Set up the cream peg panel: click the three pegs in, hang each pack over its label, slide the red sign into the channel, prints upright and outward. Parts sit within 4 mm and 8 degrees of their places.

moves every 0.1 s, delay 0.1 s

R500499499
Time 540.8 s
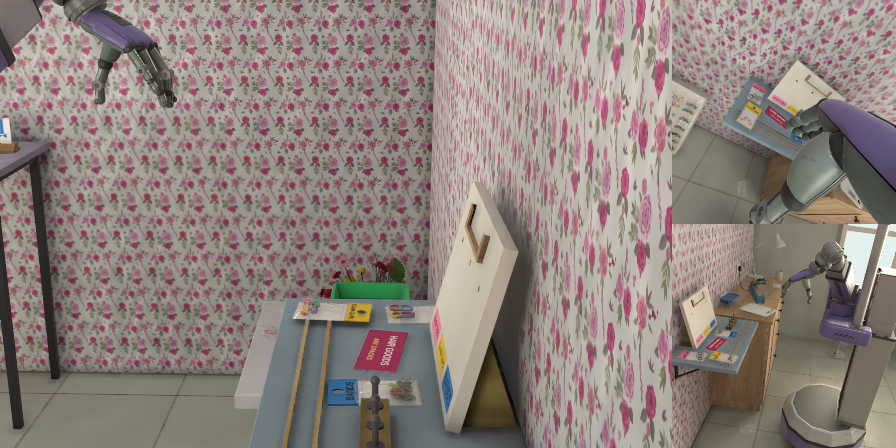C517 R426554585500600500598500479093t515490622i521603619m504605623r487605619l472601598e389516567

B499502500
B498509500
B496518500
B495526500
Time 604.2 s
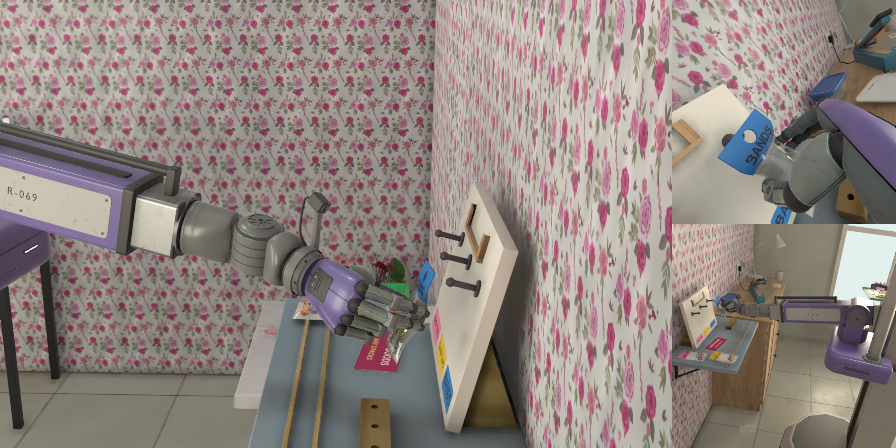C517 R525608503593537500503493400041t515516622i524571623m506573623r491531576l482532569e452590536

R502500500504504498500
hold
R499499499500501500500
R499499499
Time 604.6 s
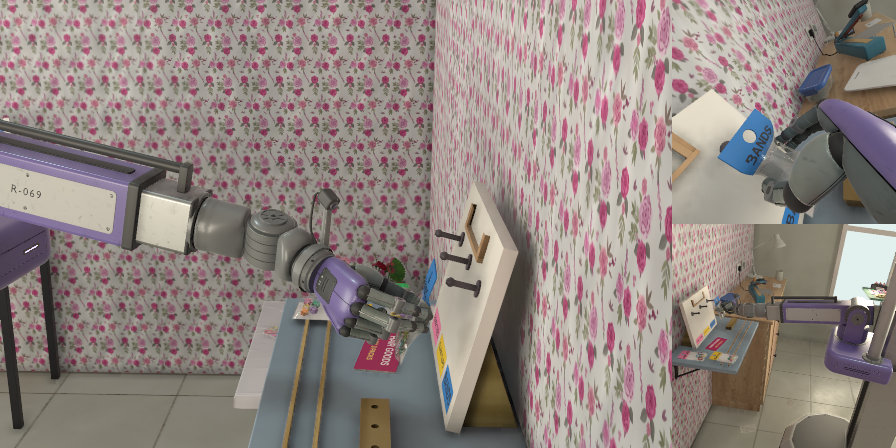C517 R526608503594534496495500400041t515516622i524571623m506573623r491531576l482532569e455589538

hold
R501500499
R503500499
R506501499
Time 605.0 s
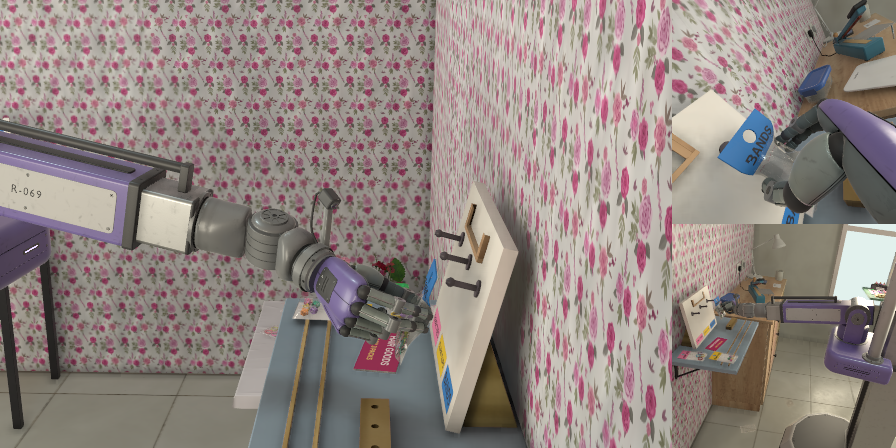C517 R527608503594535495495500400041t515516622i524571623m506573623r491531576l482532569e456589538

R510501499500499499500
R511502498
R511502498
R510502499
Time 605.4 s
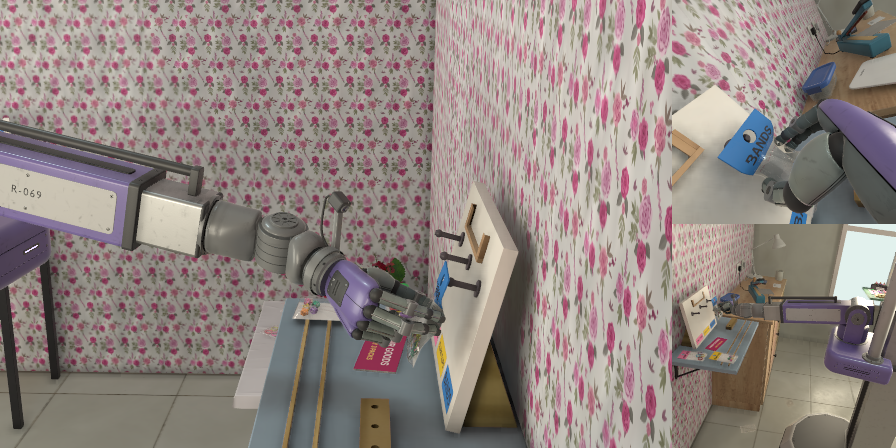C517 R531609502594534496495500400041t515516622i524571623m506573623r491531576l482532569e459591537

R510502500
R509503500
R508503500
R507503500
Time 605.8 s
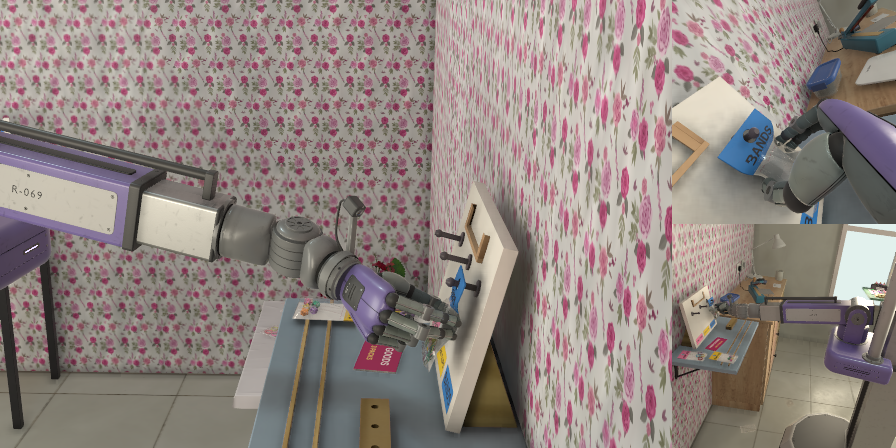C517 R535610502594534496495500400041t515516622i524571623m506573623r491531576l482532569e464592537

R505502500
R502500499
hold
hold
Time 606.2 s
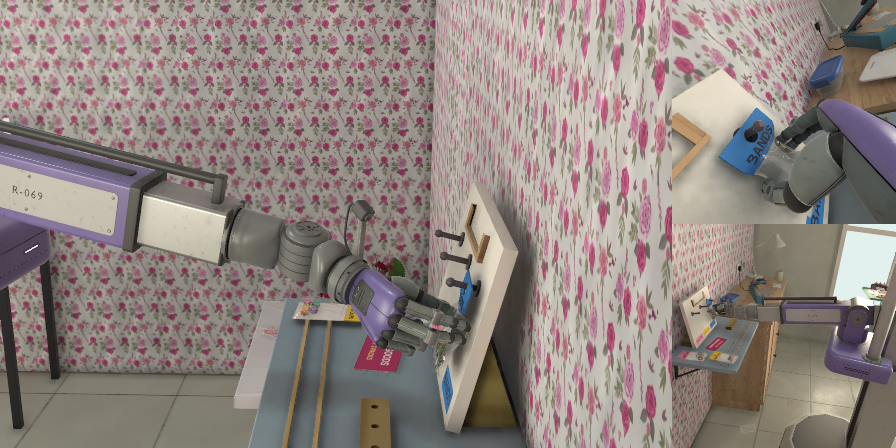C517 R538612502594534496495500400041t515516622i524571623m506573623r491531576l482532569e467593537

hold
Rt500501500m500499500
Rt499500500m500499500
Rt500499500i500501500m500501500
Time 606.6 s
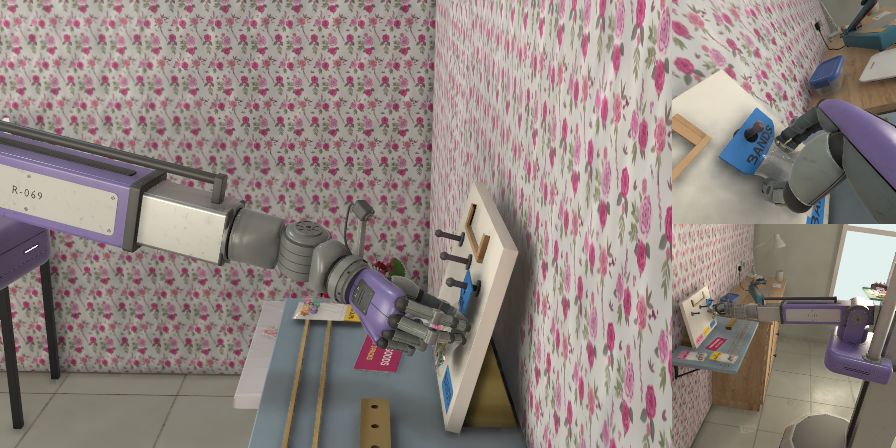C517 R538611502594534496496500400041t515516622i524571623m506573623r491531576l482532569e467593537

Rt500499500
Rt500499500i500502500m500502500
Rt500499500i500502500
Rt500495500i500505500m500505500
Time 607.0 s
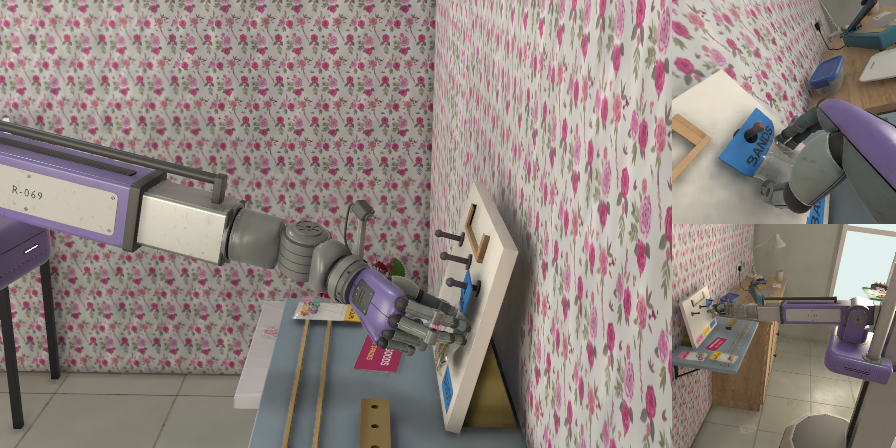C517 R538611502594534496496500400045t514514622i524574623m506575624r491531576l482532569e467593537

Rt501492499i499511499m500511499r500500501l500500501
Rt501488499i499516498m500514498l500501502
Rt501486499i499518498m500512499
Ri500512499m500509500
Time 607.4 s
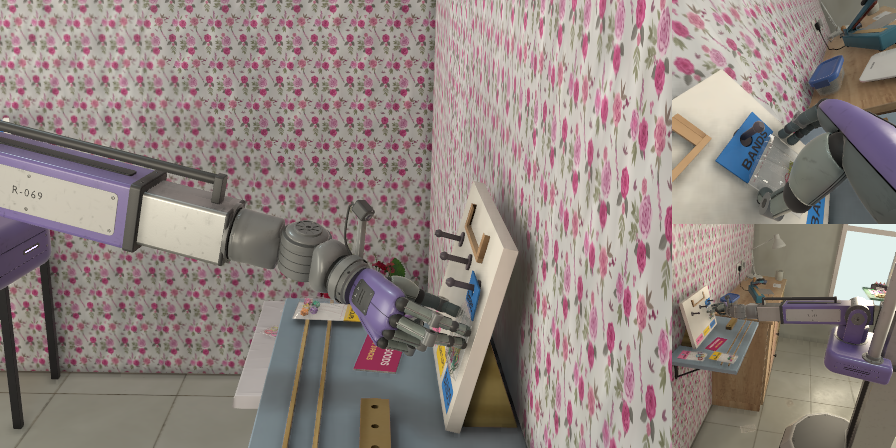C517 R538611502594534496496500400069t515504621i523588622m507587623r491531578l481532570e467593537

Rt500494500m500507500
Rt500499501m500505500
Rt500501501i501499500
R497499500t500502500
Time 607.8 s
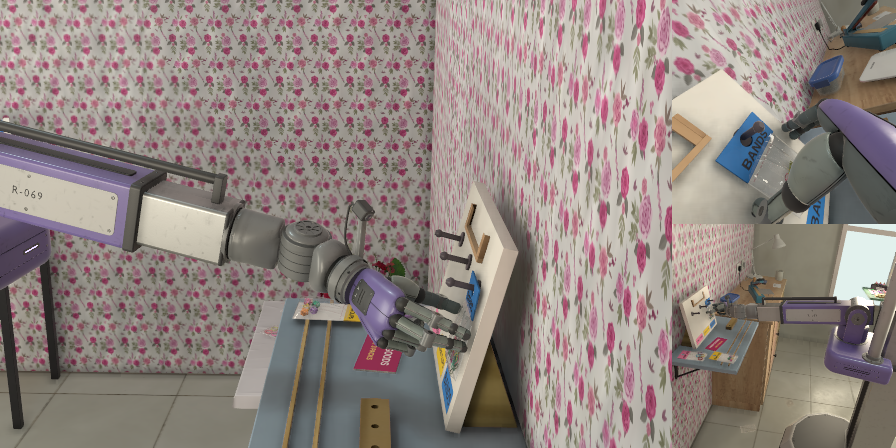C517 R538611502594534496496500400085t515496622i523596621m507596623r491531578l481532570e467593537

R492497500t500503500
R485496503
R478495508
R477495519
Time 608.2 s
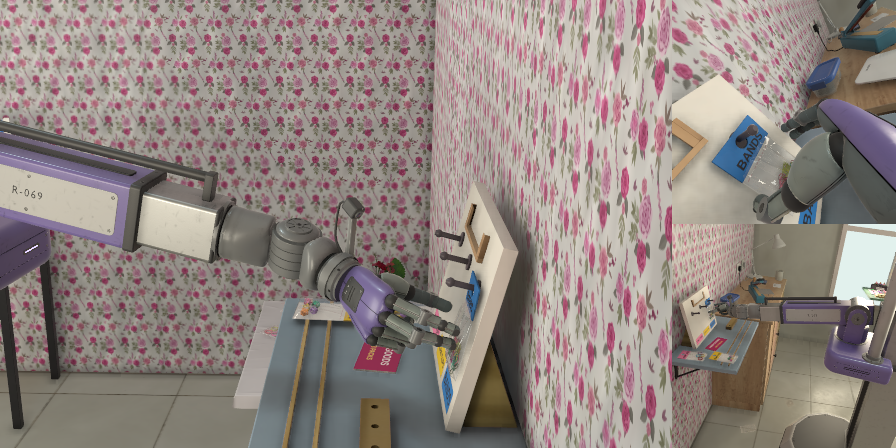C517 R534611503594534496496500400082t515499622i524595621m507596623r491531578l481532570e463592537

R482497531
R490501539501500503500
R497503544501500506500
R502503543500500510500
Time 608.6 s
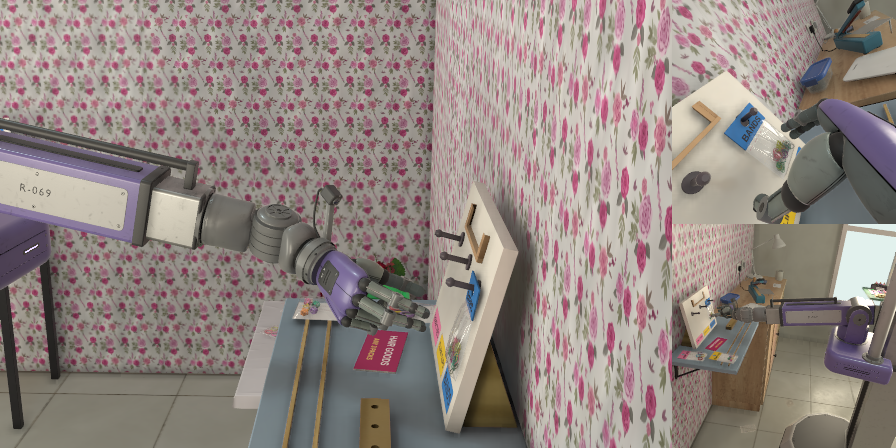C517 R527610517593537496495501400082t515499622i524595621m507596623r491531578l481532570e456591548

R504503540500499515500
R505503538501499518500
R505502537501499519500
R506503537501499519500
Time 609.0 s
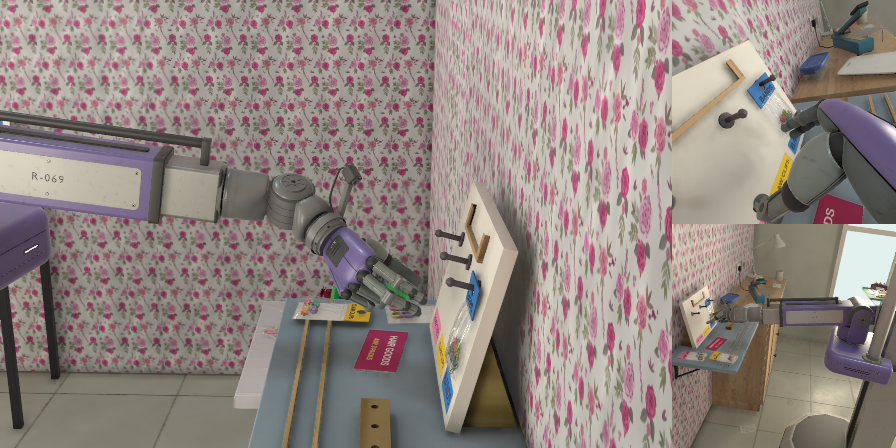C517 R528613535583556496495500400082t515499622i524595621m507596623r491531578l481532570e460585562

R506504537501499519500
R507504537501498519500
R507504536501498518500
R508505536501499518500
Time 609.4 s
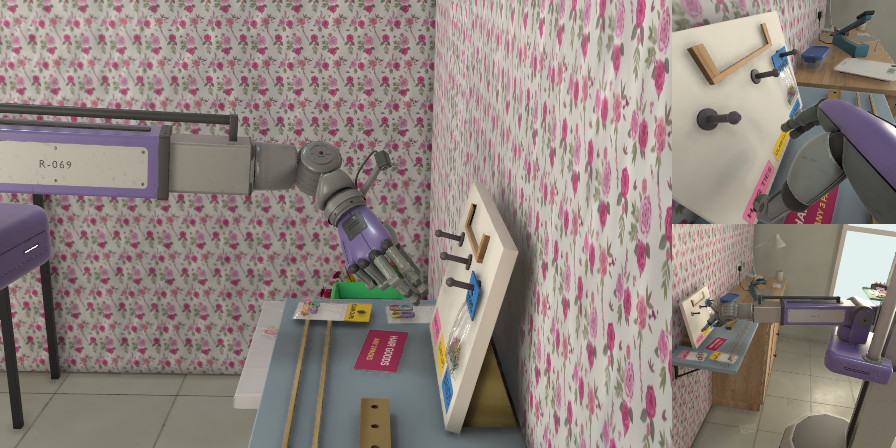C517 R530615552564577498497499400082t515499622i524595621m507596623r491531578l481532570e470578575

R508506536501499519500
R508506536501499519500
R508507536501499519500
R509509535501499519500
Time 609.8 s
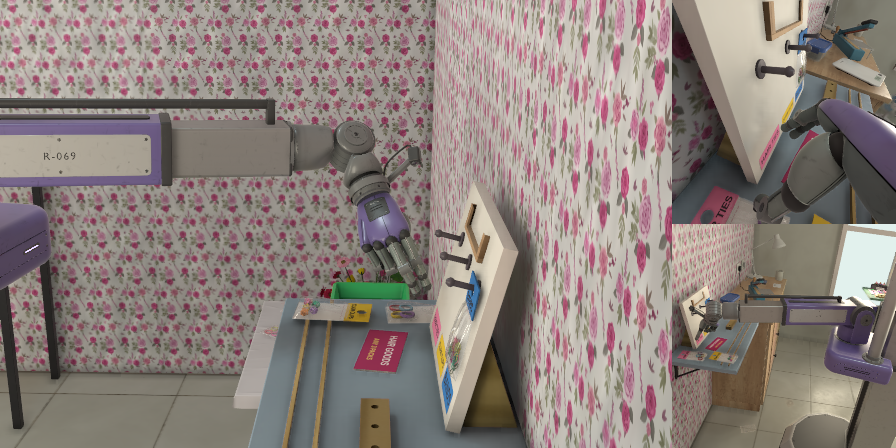C517 R533619568540592499498499400082t515499622i524595621m507596623r491531578l481532570e483574589

R510510534501499518500
R509513529501499518500
R508516520501499517500
R507515510501499515500
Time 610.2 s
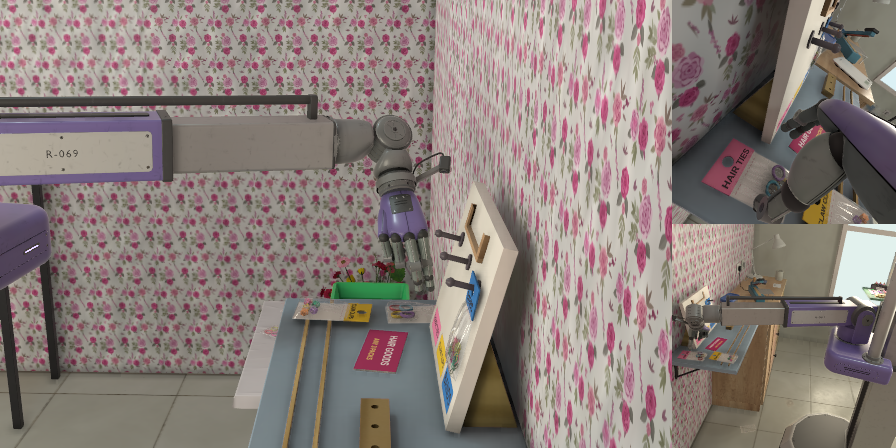C517 R536625581514599499500499400082t515499622i524595621m507596623r491531578l481532570e499574602

R504511502501500511500
R501506498501500506500
hold
hold
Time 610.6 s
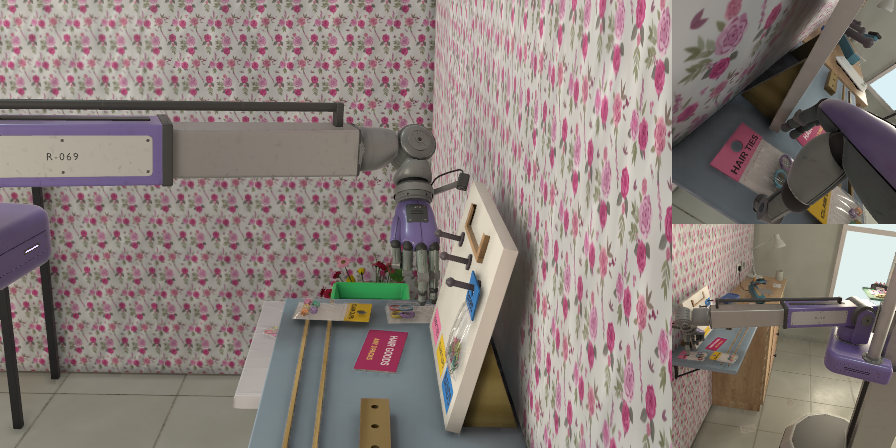C517 R537630583500600500500500400082t515499622i524595621m507596623r491531578l481532570e509578604

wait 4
R499499498
hold
hold
hold
R499502500
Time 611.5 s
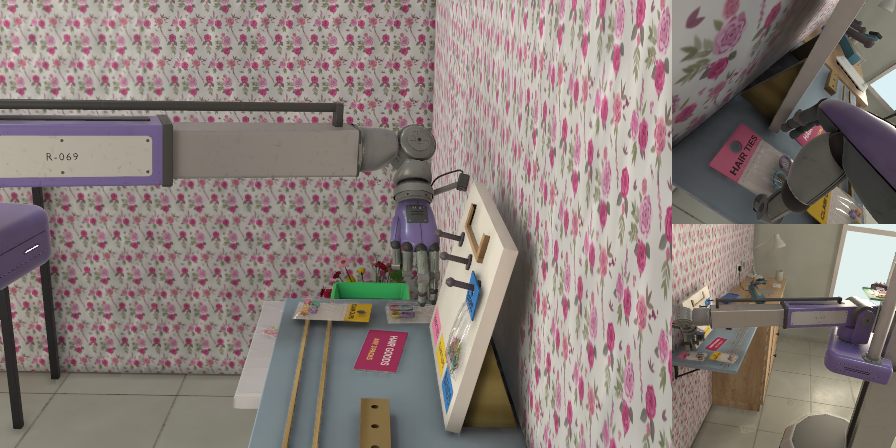C517 R537630583500600500500500400082t515499622i524595621m507596623r491531578l481532570e509578603

R499506500
R499511499
R499513499
R499512499
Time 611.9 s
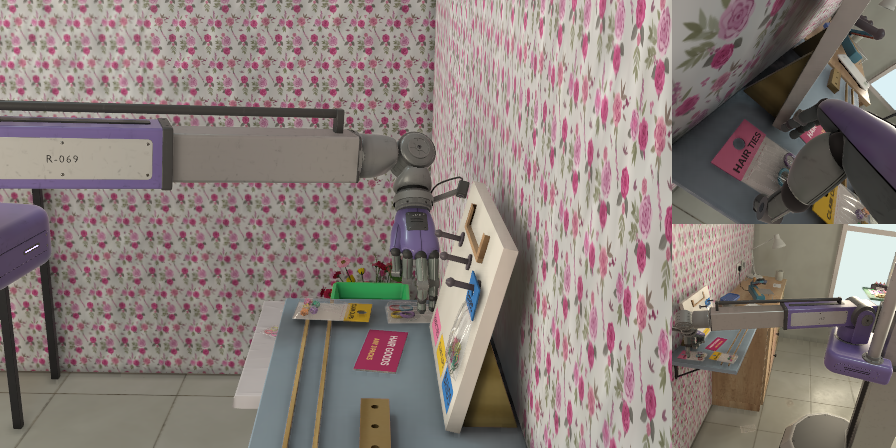C517 R537634583500600500500500400082t515499622i524595621m507596623r491531578l481532570e509581603

R499510500
R499508499
R499505499
hold
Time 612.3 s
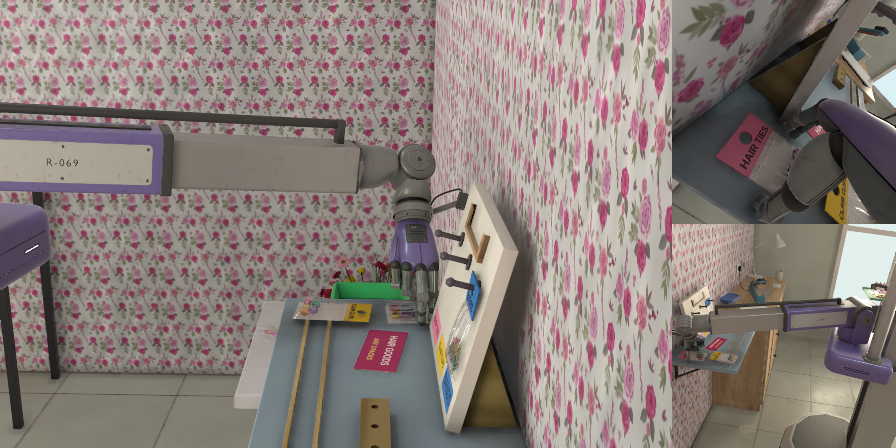C517 R537638583500600500500500400082t515499622i524595621m507596623r491531578l481532570e509585603

hold
Rt500504500i500487501m500496500
Rt500507500i500486501m500492500
Rt500510500i500487501m500489500
Rt500512500i500492500m500488500
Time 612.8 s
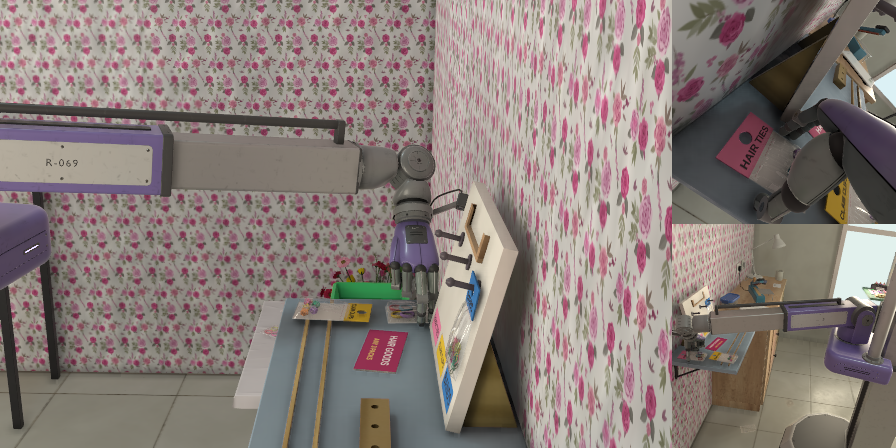C517 R537638583500600501500501400073t515501622i524586622m507593623r491531578l481532570e509585603

Rt500511500m500488500
Rt500502500i499498500m500495500
Rt500495500m500495500
Rt500501500i499497500m500499500l501500500
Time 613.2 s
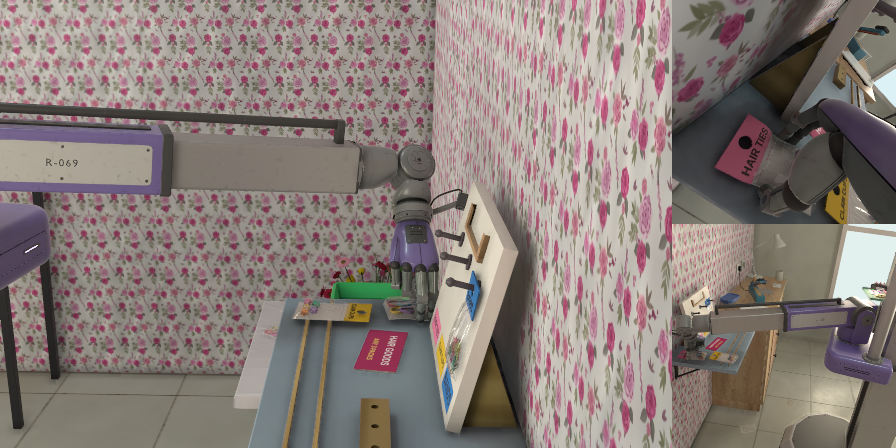C517 R537638583500600501500501400056t515509622i524579622m507581623r491531578l481532570e509585603

Rt500507500i500496500m500498500r500500497l501500498
Rm500499500r501499496l502499496
Rt500508499i500495500m500496499r500499496
Rt500508499i500493500m500494499r500499496l501499496
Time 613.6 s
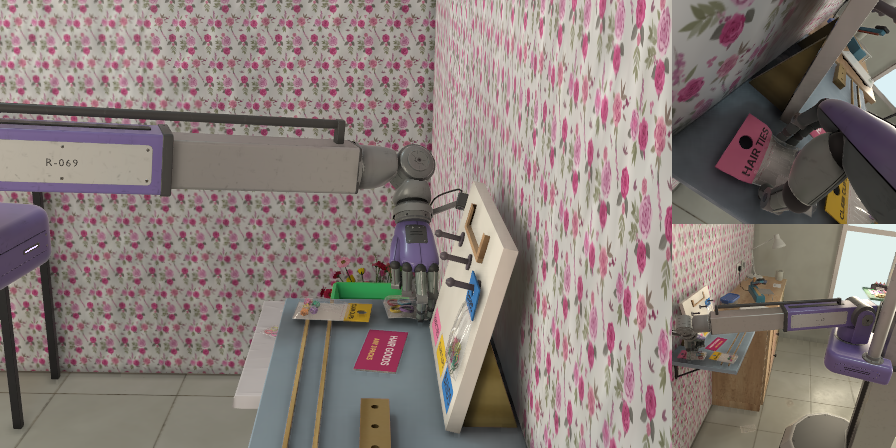C517 R537638583500600501500501400052t515511622i524577623m507580623r491531576l482532568e509585603

Rt500508499i499492499m500494499r500499496l501499496
Rt500508499i499493499m500494499r500499496l501500496
Rt500509499i500494500m500495500r500499496l501500496
R499498499t500506499i500496500r500499496l501500497
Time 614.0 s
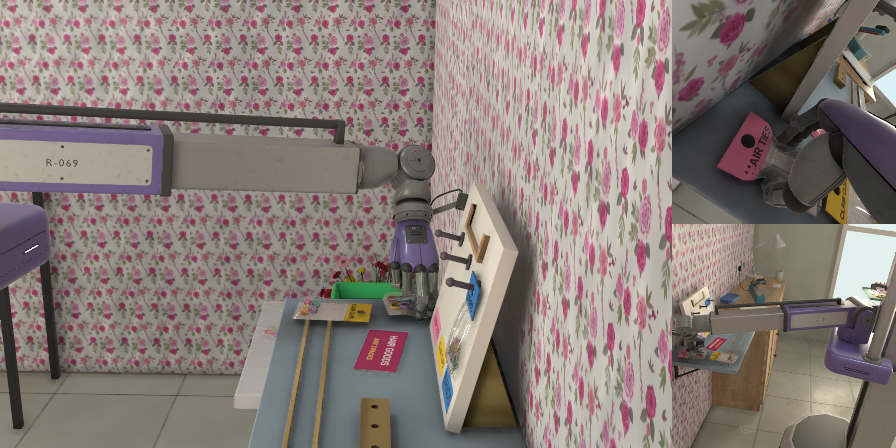C517 R537638583500600501500501400041t515517621i523571622m507574622r492529572l483531563e509585603

R499495499t500503500r500499496l501500497
R496489499499500497500i500497500m500498500r500500497l501500500
R492482498500500494500t500500501i500498500r500501499l500500502
R486478497500501490500r500501501l500500504
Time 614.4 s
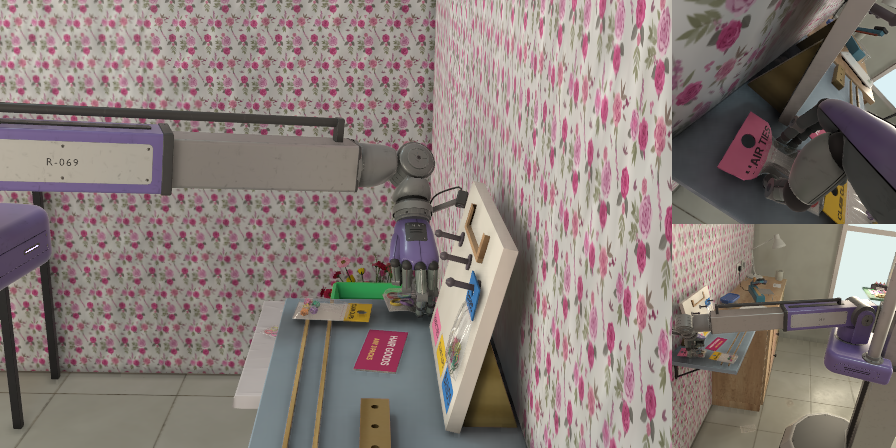C517 R537636582502600500500500400035t515520621i523568622m507571622r492528568l483531559e508584603

R482476495500501486500r500501503l500501505
R479476492500502483500t500501500i500499500m500499501r500501503l500501505
R479477489500502482500r499501503l500501505
R480478487500502482500t500501500r499501503
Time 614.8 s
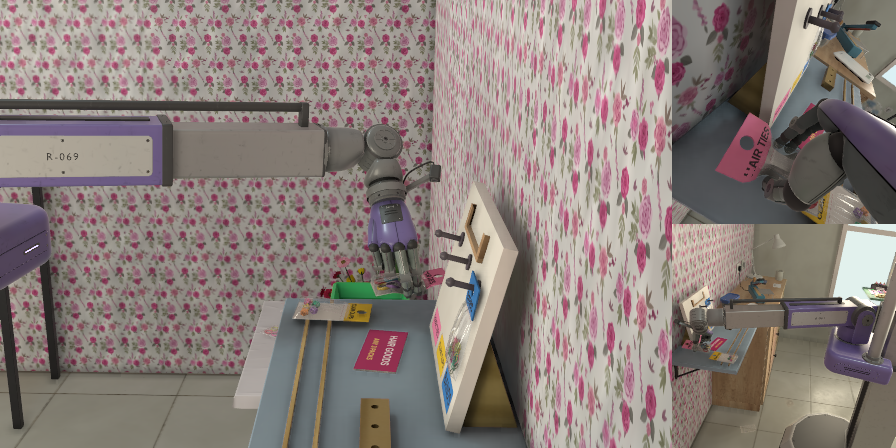C517 R531627580521598500499501400036t515518622i523567623m507570622r492530571l483531563e493577601

R480479485500502482500l500501503
R481480483500502482500r500500501
R483481481500502482500m500500499r500500501l500500502
R485482480500502482500
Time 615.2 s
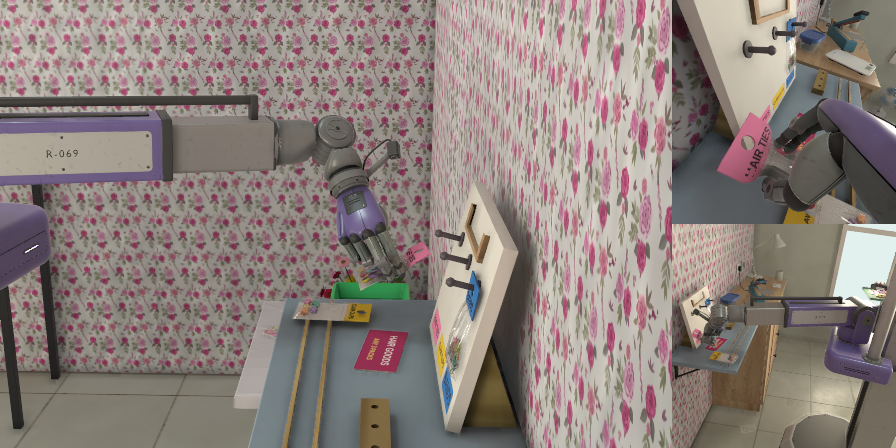C517 R524618574546589500496502400037t515517622i524567623m507570623r491531575l482532567e474573595

R486483478500502482500l501500502
R489484476500502482500t501501500
R493486475500502482500
R499489475500502482500
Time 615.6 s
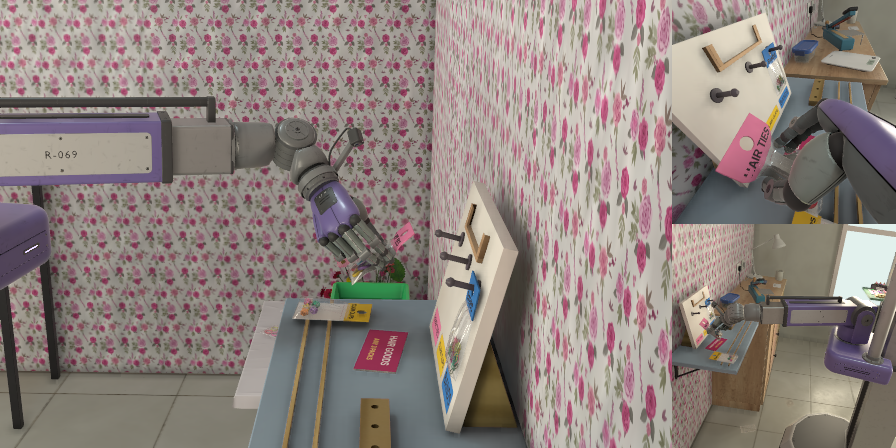C517 R519610565568573499494504400037t515517622i524567623m507571622r491531576l482532568e459573587

R506492475500502481500i500499500
R512497479500502482500
R517502485500502483500
R517504490500502486500t500502499i500499500
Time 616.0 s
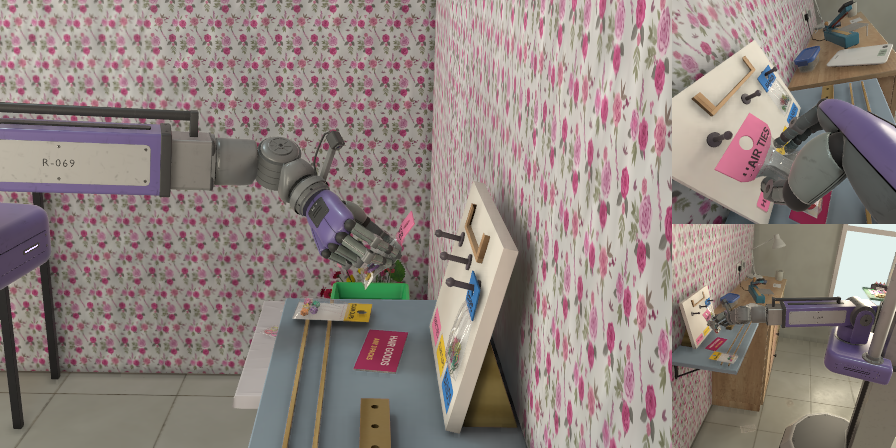C517 R522606555585552497493506400038t516517622i524568623m507571622r491531576l482532568e455579580

R514504494500501490500
R507503497500501494500
hold
hold
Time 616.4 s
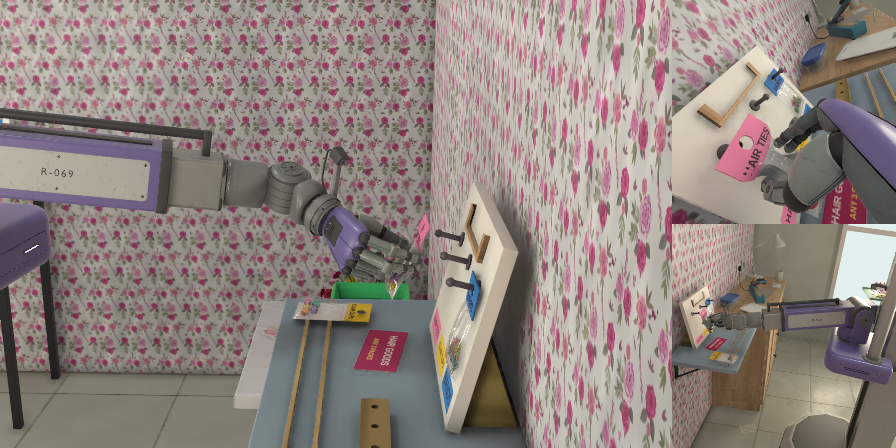C517 R529607552592538496492508401038t516517622i524568623m507571622r491531576l482532568e458585578

R499499499
hold
R501499499
R503500498501500500500
R506501497
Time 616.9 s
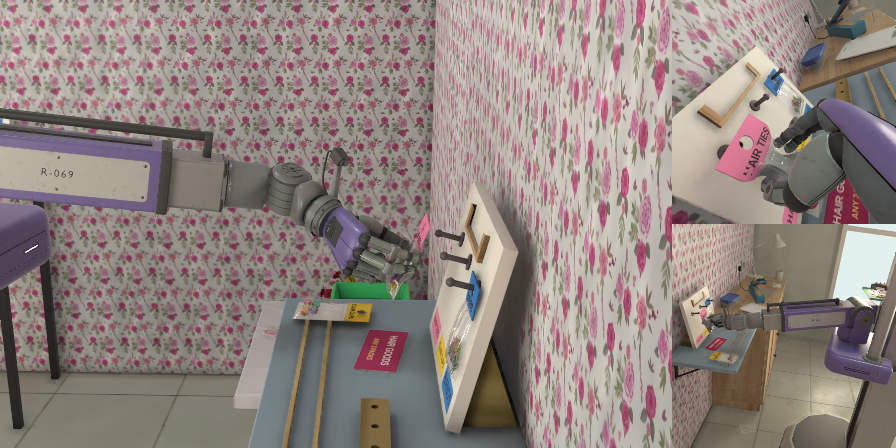C517 R529607552592538496492508401038t516517622i524568623m507571622r491531576l482532568e459586578

R509502496500500501500
R510503497500500501500
R510502498
R510502499
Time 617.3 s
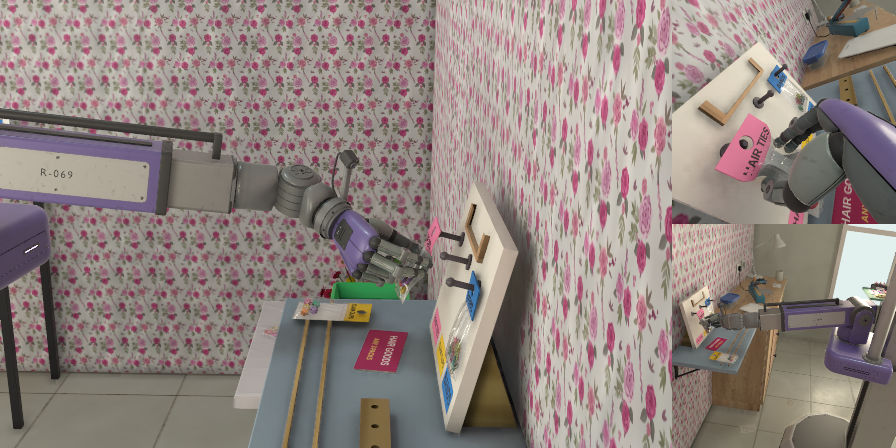C517 R533608551592539496492508401038t516517622i524568623m507571622r491531576l482532568e463586578

R510502499
R509503499
R508503499
R507503499
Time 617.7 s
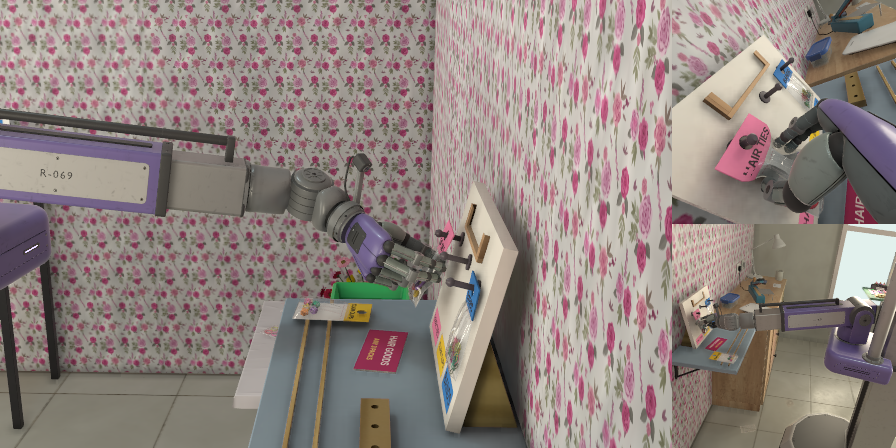C517 R537610551592539496492508401038t516517622i524568623m507571622r491531576l482532568e467588578

R505502500
R502500500
R500499499
hold
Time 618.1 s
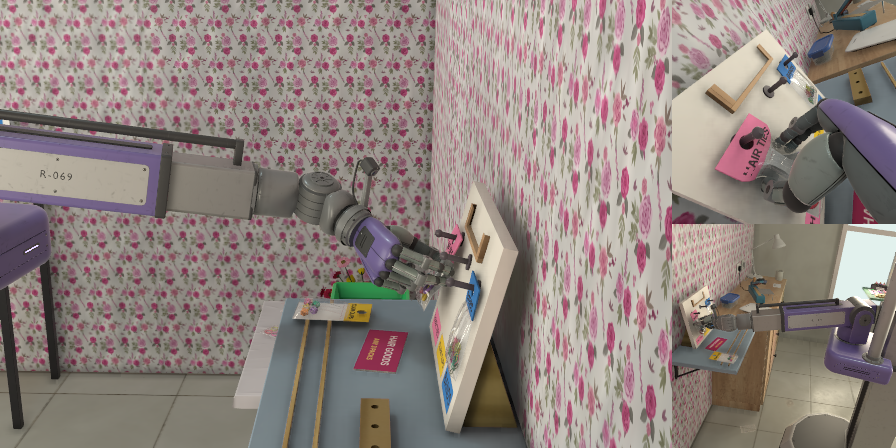C517 R540611551592539496492508401038t516517622i524568623m507571622r491531576l482532568e470589578

hold
hold
Rt500501500i500499500r500500499l500500501
Rt500499500i500499500r500500501l500500501
Ri500501500m500501500r500499500l501500500
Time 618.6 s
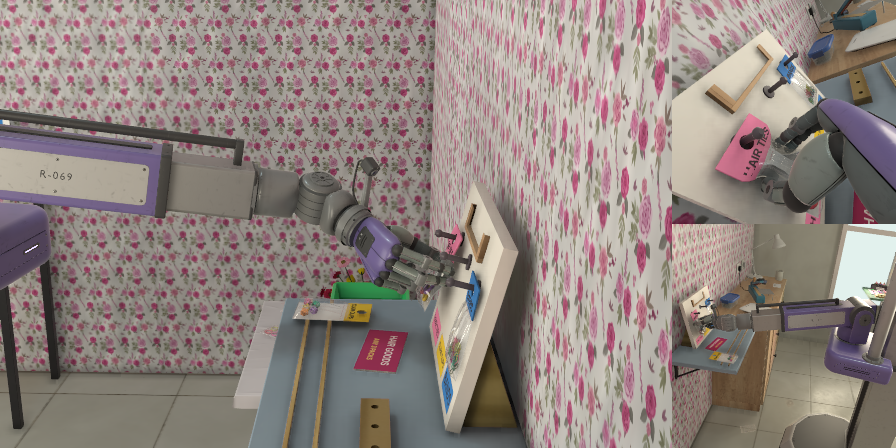C517 R540611551592539496492508401038t516517622i524568623m507571622r491531577l482531568e470589578

Rr500500499l501500500
Rt500499500i500502500m500502500r500500499
Rt500499500
Rt500495500i500505500m500506500
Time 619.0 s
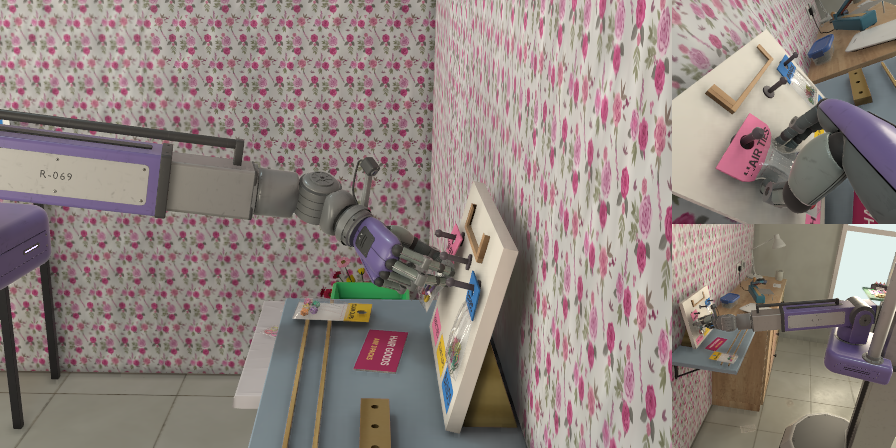C517 R540611551592539496492508401043t516514622i524571623m507573623r491531577l482531568e470589578

Rt500492500i500512499m500511500r500500501l500501501
Rt500488499i499519499m500514500l500501502
Rt500487499i499520498m500512500
Rt499489499i499514498m500510500
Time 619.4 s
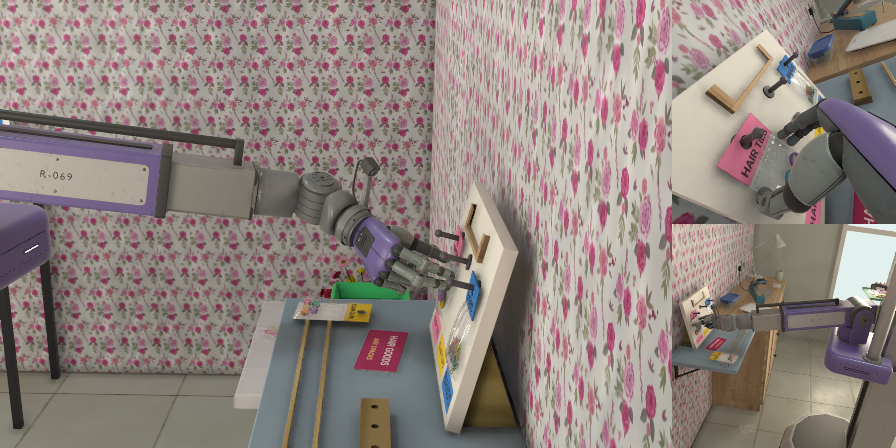C517 R540611551592539496492508401067t516504622i524586623m507586623r491531578l482532569e470589578

Rt500493500i500507498m500509500
Rt500498501i501501500
Rt500501501
R496498500t500503500
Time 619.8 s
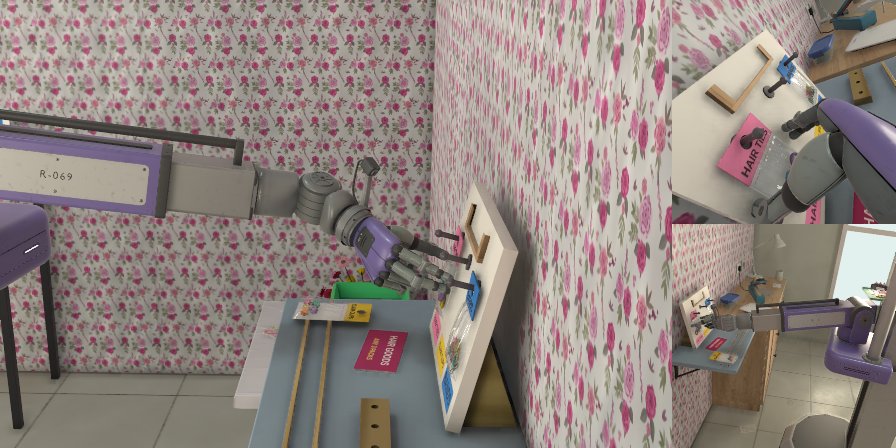C517 R540611551592539496492508401086t515495622i524596621m507596623r491531578l482532570e470589578

R492497500t500503500
R485496500500500501500
R477495502500500503500
R474495505501500506500
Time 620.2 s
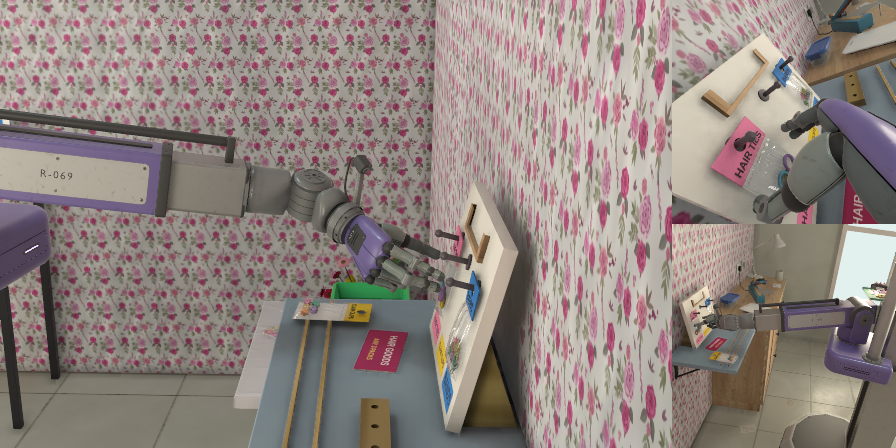C517 R535610552592540496492508401082t515499622i524596622m507596623r491531578l482532570e467588578

R475497508501501511500
R478500511501501515500
R480503514501501518500
R481505515501500519500
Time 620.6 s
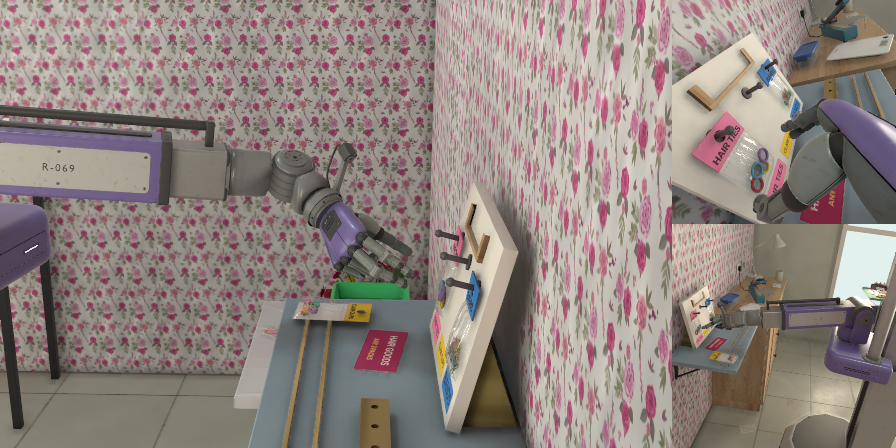C517 R525610556583555495489508401082t515499622i524596622m507596623r491531578l482532570e460582581

R483506516502500519500
R484506516502501519500
R485507516501501519500
R485508516501501519500
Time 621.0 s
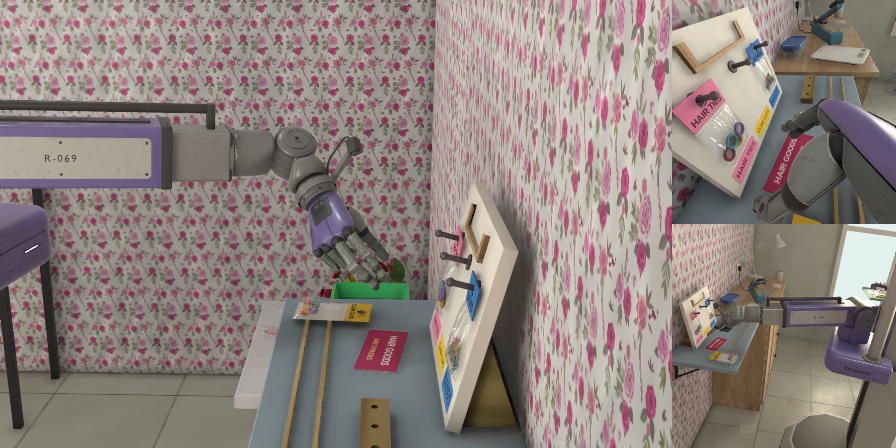C517 R517614563565576496487506401082t515499622i524596622m507596623r491531578l482532570e460576586

R485508517502501519500
R486509516502501519500
R486510516501500519500
R486511517501500520500
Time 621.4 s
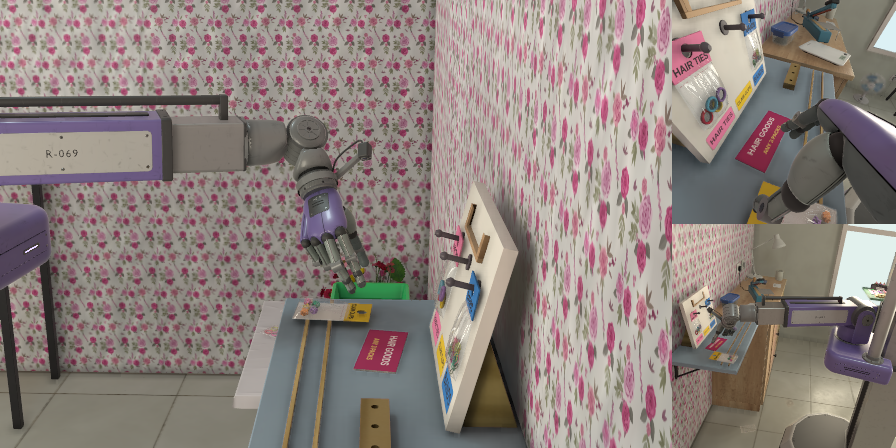C517 R510619570541591496484503401082t515499622i524596622m507596623r491531578l482532570e465573592

R487511516502501519500
R488512514502501518500
R489514513501501518500
R492512510501501515500
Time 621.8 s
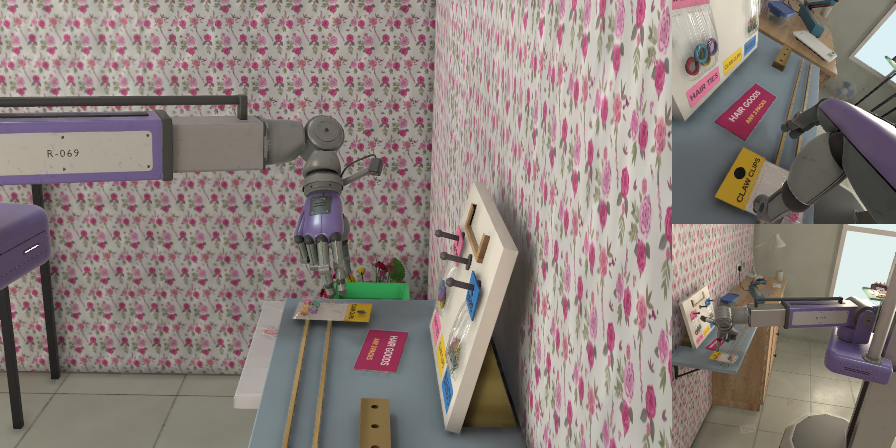C517 R503624577515599498483500401082t515499622i524596622m507596623r491531578l482532570e472574598

R495509507501500511500
R497505503501500506500
hold
R499500499500500501500
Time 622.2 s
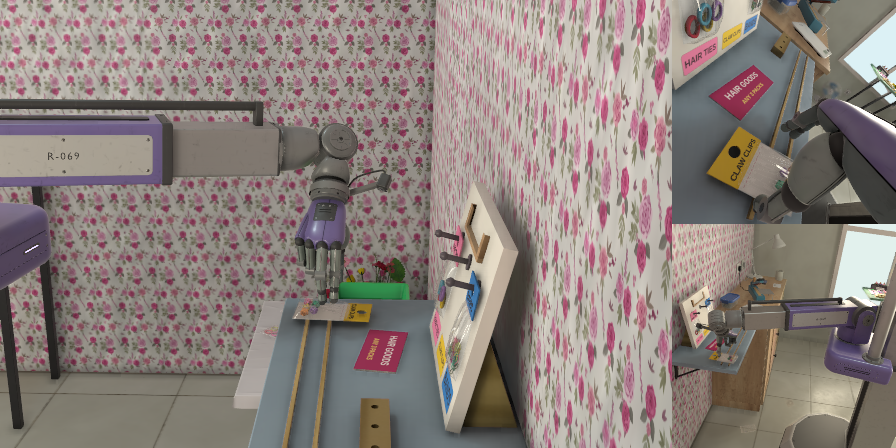C517 R501628580501600498483499402082t515499622i524596622m507596623r491531578l482532570e477577601

hold
hold
R499503500
R500507500
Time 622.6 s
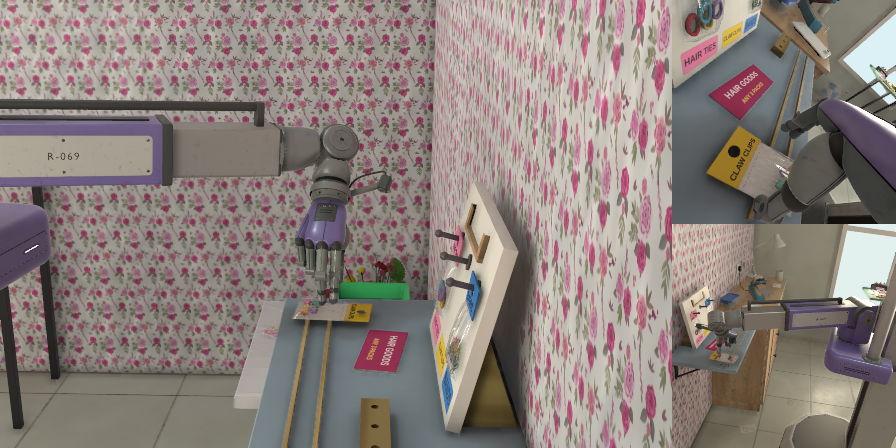C517 R501629580500600498483498402082t515499622i524596622m507596623r491531578l482532570e478577601

R500511501
R500514501
R500514500500500500500
R499512499
